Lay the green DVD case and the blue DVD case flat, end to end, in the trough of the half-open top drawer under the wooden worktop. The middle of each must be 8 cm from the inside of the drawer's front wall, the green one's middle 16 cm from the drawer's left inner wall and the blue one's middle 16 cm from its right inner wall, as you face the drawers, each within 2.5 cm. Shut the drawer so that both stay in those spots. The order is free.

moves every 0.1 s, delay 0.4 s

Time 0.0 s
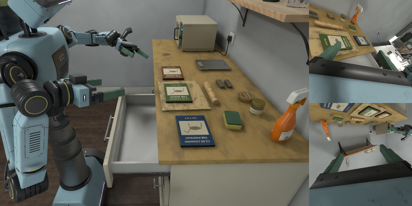C534 R464575390569523568428510569110e403634347 L480594500573524436444466424110e393598591

hold
R500498500 L500498500
R500493500e500493500 L500493500e500493500
R500486500e499485501 L500486500e500485500
R500479500e500479500 L500479500e500479500
R500474500e503475497 L500474500e501477500
R500474500e503475497 L500474500e501477500
R500477500e501477499 L500477500e501478500
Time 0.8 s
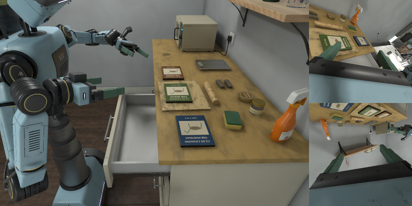C534 R465573390569523568428510569110e403632346 L480592500573524436444466424110e393597591

R500479500e500479500 L500479500e500479500
R500479500e500479500 L500480500e500479500
R500480500e499480501 L500481500e500480500
R500480500e499480501 L500479500e500479500
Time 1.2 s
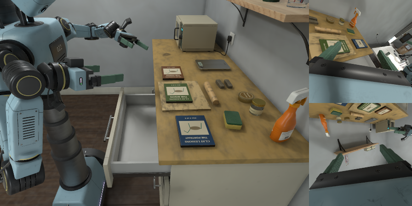C534 R464562390569523568428510569110e404622346 L480581500573524436444466424110e394587591

R500480500e499480501 L500479500e500479500
R500479500e500479500 L500479500e500479500
R500479500e500479500 L500480500e500479500
R500483500e498482503 L500483500e499480500
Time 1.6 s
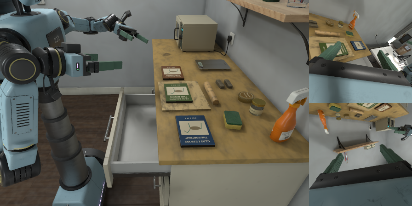C534 R464553390569524568428510569110e404613346 L480572500573524436444466424110e394578591

R500490500e496489505 L500490500e498486500
hold
hold
hold
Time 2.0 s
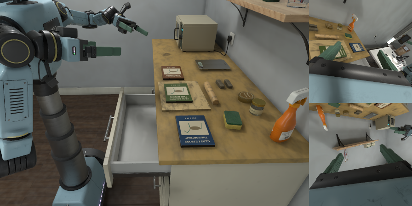C534 R464544390569523568428510569110e404604346 L480563500573524436444466424110e394569591

hold
hold
hold
R501498502501499500500
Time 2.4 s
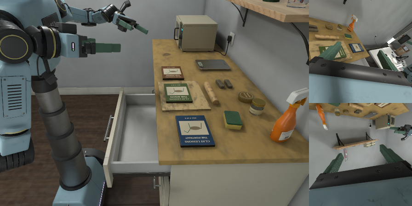C534 R465543390569523568428510569110e403601347 L480562500573524436444466424110e393565591

R503496505503497500500
R505493509505496499500e504498500
R507489512507494499500e504497498
R508486516510492499500e507496499
R510483519513490500500e510496500
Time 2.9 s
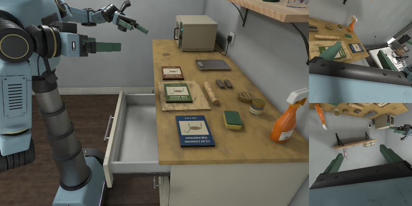C534 R465542390568523570427509568110e403601347 L480562500573524436444466424110e393565591

R513481521515489501500e511495500
R515479522517489501500e512493501
R518477522519490503500e513493501
R522477521521490505500e515492501
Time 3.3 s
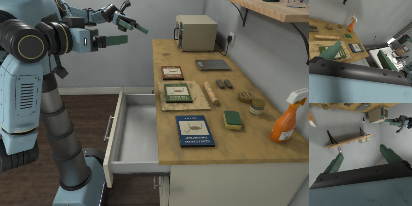C534 R468537396561513578421502561110e406600347 L480562500573524436444466424110e393565591

R527478520522491507500e516491500
R532481518523492509500e516491500
R538485516524494511500e515490501
R544491512524498514500e515489501
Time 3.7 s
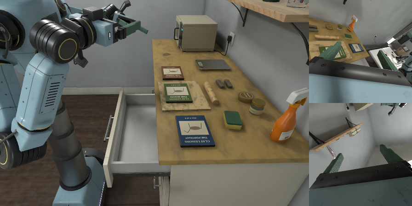C534 R475528405547493588412484546110e411597347 L480561500573524436444466424110e393565591

R551497509524501517500e515488501
R557506506524503519500e515488501
R561515503524506520500e515488503
R564524501524509522500e515490505
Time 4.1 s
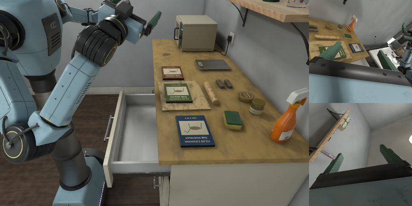C534 R490520413540469586413458526110e418592347 L480561500573524436444466424110e393565591

R564534499523511525500e516491508
R562546499521514528500
R557556499517515529500e516492511
R548564501513515530500e516494513
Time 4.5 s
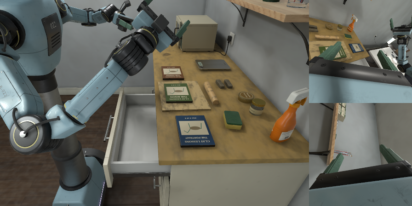C534 R515524415556455570431429509110e425587348 L480561500573524436444466424110e393565591

R539571504509514531500e515494513
R529575506505513531500e514494513
R520577506501513531500e513494514
R510576507498511530500
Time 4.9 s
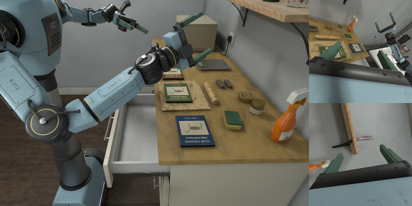C534 R541544415584467544466406496110e432584353 L480561500573524436444466424110e393565591

R501571505496509528500
R494565503495508527500
R490558502494507525500
R487552502494505522500e508495509
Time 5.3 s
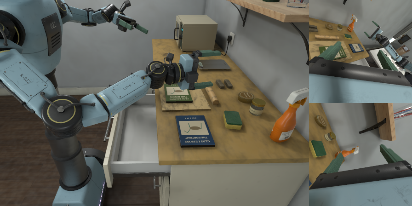C534 R552577417597507525509401493110e438582359 L480561500573524436444466424110e393565591

R486543500494504519500e507494507
R486535498494503516500e506495506
R488526498495502513500e504497505
R490519499497502510500e503498504
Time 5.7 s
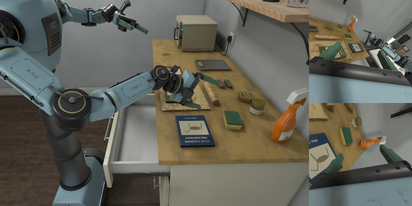C534 R550604418589544512545411497110e442580364 L480562500573524436444466424110e393565591

R494511500498501506500e502498503
R497505500
hold
hold
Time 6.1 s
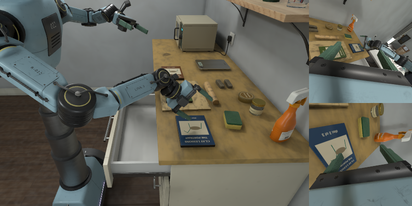C534 R544618417577564504564423501110e445579367 L480562500573524436444466424110e393565591

R500500500500501500482
R500505499
R501511498500501500470
R501514498
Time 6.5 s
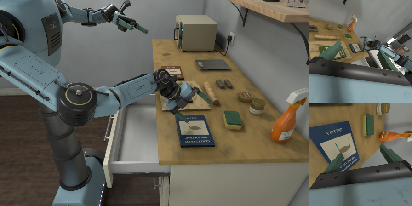C534 R543620417575566503566425502110e445578368 L480561500573524436444466424110e393565591

R501515498500500501482
R501516498
R500517498500501500500
R500517499
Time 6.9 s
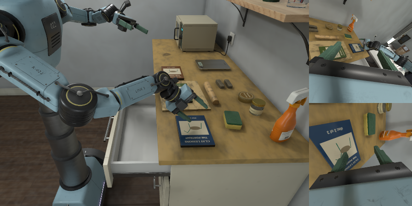C534 R543623417575566502566425501075e445579368 L480561500573524436444466424110e393565591

R500516500
R500511500
R499507500
R499504500
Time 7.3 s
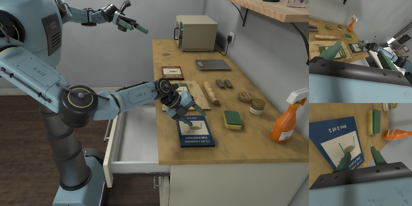C534 R543630416574567502567426500060e444582370 L480561500573524436444466424110e393565591

R497504499
R493503499
R488503499
R480503499500500500500
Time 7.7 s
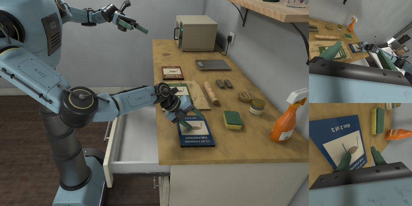C534 R544633416575567502567425501060e444584372 L480561500573524436444466424110e393565591

R473503499500500499500
R467502498500500498500
R464502498
R464502498500501499500
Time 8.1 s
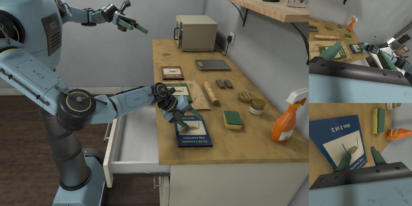C534 R540634416575566502566425501060e442584370 L480561500573524436444466424110e393565591

R465502499500501499500e484504482
R470502499500500499500
R476502499500500499500
R484502499
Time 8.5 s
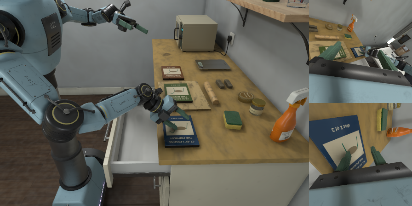C534 R526634415576565502565424501060e435588361 L480561500573524436444466424110e393565591

R491502499
R495502500
R496501500
R496497500500500499500
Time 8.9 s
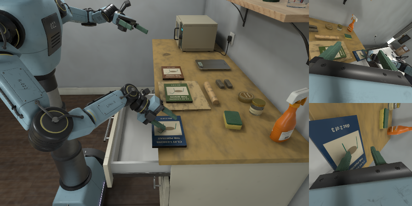C534 R515634415578563502563422500060e429589355 L480561500573524436444466424110e393565591

R495493500500500498500
R485487499500500496500
R473486499500500494500
R462491499500500492500
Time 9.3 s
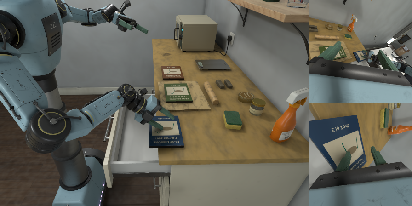C534 R512633415578563501563422501060e428590353 L480561500573524436444466424110e393565591

R457499499500500491500
R467511500501500492500
R482520501501501493500
R493525500500501495500e491510504
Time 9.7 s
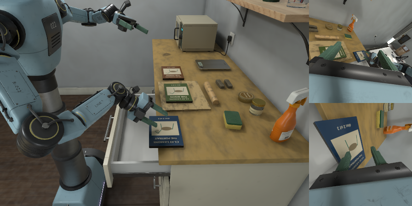C534 R504629415582557502557418501060e424590350 L480561500573524436444466424110e393565591

R498523500499500497500
R500514500
R500505501500500499500
hold
